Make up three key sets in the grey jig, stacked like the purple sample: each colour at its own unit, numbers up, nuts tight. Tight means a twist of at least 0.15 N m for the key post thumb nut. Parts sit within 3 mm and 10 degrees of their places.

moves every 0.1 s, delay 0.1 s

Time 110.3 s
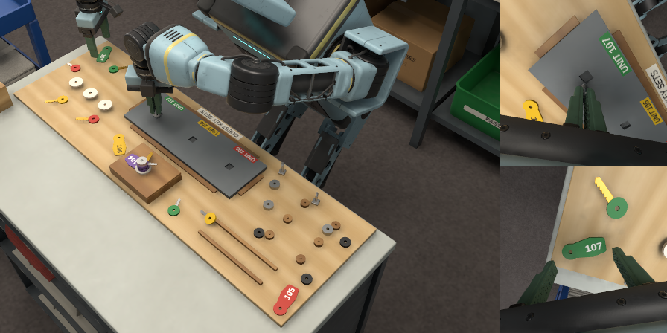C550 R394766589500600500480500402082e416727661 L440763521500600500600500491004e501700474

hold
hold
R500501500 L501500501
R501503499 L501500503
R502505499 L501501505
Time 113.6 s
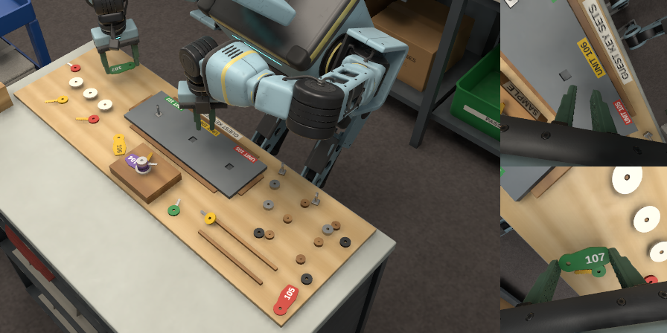C550 R415762559500600501406500467071e399720633 L475758499499600500600501504021e534693448

R527492461500541500500 L551500463500494499500e564508479
R527493461499541501500 L551500463500495499500e567511484
R527495462499539501500 L551500463500495499500
R524499466500536500500 L551500463500494499500e568529492
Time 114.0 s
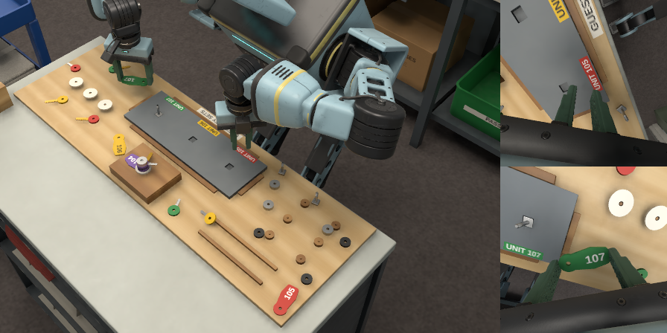C550 R427759541500600500404500527071e395714611 L497758483499600501599501512021e562697439

R520503471500530500500 L551501463500494499500e567532499
R514505479499521500500 L551501463500495499500e568528508
R508505488499513500500 L550501465499495499500
R503503496500506500500 L546501468499495499500
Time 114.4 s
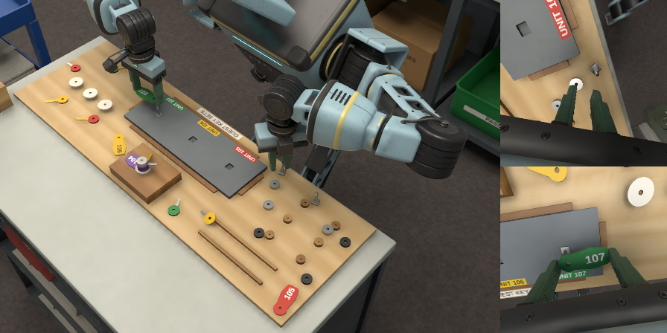C550 R436760529500600500424499565071e396710595 L519758467499600501598501520021e592709439

L539503472500495499500
R500500500 L527508479
L516509488500498499500
L507505495
